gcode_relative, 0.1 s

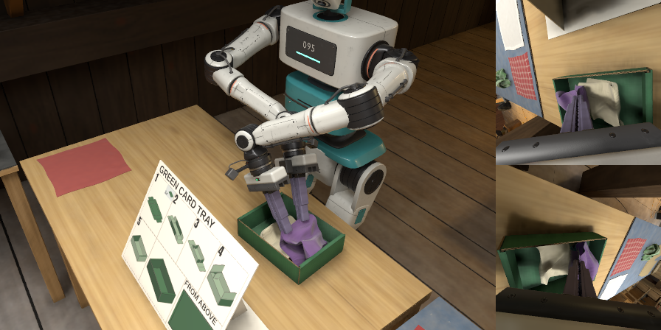R 386 259 90, 25 55 -80, -4 83 55, 3. L 453 264 89, -3 56 -83, 4 -83 -56, 2. Base. Camera 1053 871 920, -50 -64 -59, -79 62 0

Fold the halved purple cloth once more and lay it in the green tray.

T1 G91 G1 X0.5 Y-7.4 Z-7.4 A-1.7 B-0.2 C0.0 S3.7
T2 G91 G1 X0.3 Y-7.6 Z-7.6 A-2.2 B-0.2 C0.0 S3.2
